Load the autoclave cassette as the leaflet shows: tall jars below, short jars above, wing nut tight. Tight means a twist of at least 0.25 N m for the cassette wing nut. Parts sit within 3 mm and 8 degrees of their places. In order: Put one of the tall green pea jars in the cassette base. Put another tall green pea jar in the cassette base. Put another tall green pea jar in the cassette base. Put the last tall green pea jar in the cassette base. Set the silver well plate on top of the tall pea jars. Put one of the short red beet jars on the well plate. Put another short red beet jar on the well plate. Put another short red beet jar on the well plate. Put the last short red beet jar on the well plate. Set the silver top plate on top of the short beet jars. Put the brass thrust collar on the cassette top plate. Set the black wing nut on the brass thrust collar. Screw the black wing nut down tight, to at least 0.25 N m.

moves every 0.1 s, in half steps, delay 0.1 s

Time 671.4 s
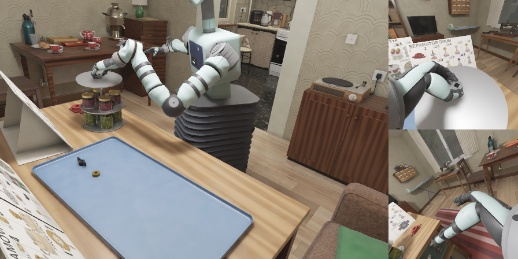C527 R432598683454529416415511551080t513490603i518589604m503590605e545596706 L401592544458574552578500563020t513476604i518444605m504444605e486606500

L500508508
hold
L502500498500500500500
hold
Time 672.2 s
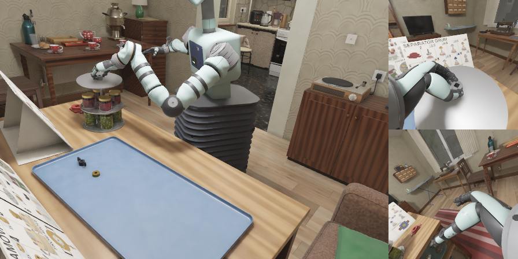C527 R432598683454529416415511551080t513490603i518589604m503590605e545596706 L400594546460576551579500561020t513476604i517444605m504444605e486607502

L506514500492500498500
L506518500494500498500
L504522500
L504528500
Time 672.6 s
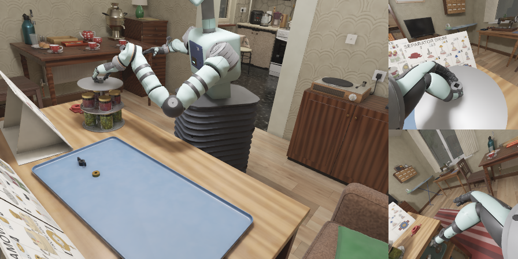C527 R432598683454529416415511551080t513490603i518589604m503590605e545596706 L401599546461579547579503561020t512476604i517444605m504444605e486608502

L504534498
L502536498
L502536498
L504526498
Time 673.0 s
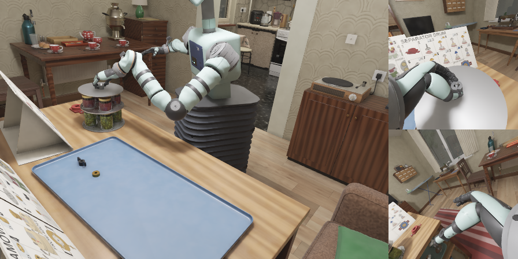C527 R432598683454529416415511551080t513490603i518589604m503590605e545596706 L401606546461579547579503561020t513476604i517444605m504444605e489611502

L504516498
L502508498
hold
hold
